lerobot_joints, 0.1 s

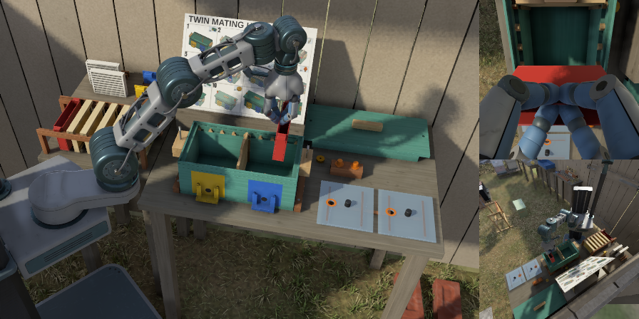R joints 26 -6 36 44 0 100 -15, 641 -231 279, -1 0 -100, 100 -9 -1, 2, tips 0 -11 156, 11 0 156, 0 11 156, -11 0 157. Torso joints 575. Base. Camera -160 -1023 1223, 45 54 -70, 78 -62 2
{"j1.pos": 26.5, "j2.pos": -6.5, "j3.pos": 36.4, "j4.pos": 43.9, "j5.pos": 0.2, "j6.pos": 100.1, "j7.pos": -15.3, "grip.pos": 1, "thumb_x.pos": 0.0, "thumb_y.pos": -10.7, "thumb_z.pos": 156.2, "index_x.pos": 10.9, "index_y.pos": 0.0, "index_z.pos": 155.8, "middle_x.pos": 0.0, "middle_y.pos": 10.6, "middle_z.pos": 156.4, "ring_x.pos": -10.7, "ring_y.pos": 0.0, "ring_z.pos": 157.0, "t1.pos": 575.2, "forward.pos": 0.0, "left.pos": 0.0, "turn_left.pos": 0.0}

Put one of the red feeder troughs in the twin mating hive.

{"j1.pos": 27.4, "j2.pos": -7.2, "j3.pos": 34.7, "j4.pos": 53.3, "j5.pos": -2.2, "j6.pos": 91.9, "j7.pos": -13.0, "grip.pos": 0, "thumb_x.pos": -0.5, "thumb_y.pos": 13.9, "thumb_z.pos": 139.6, "index_x.pos": -24.0, "index_y.pos": -1.0, "index_z.pos": 127.8, "middle_x.pos": -2.0, "middle_y.pos": -26.4, "middle_z.pos": 126.4, "ring_x.pos": 28.3, "ring_y.pos": -1.0, "ring_z.pos": 124.1, "t1.pos": 575.3, "forward.pos": 0.0, "left.pos": 0.0, "turn_left.pos": 0.0}
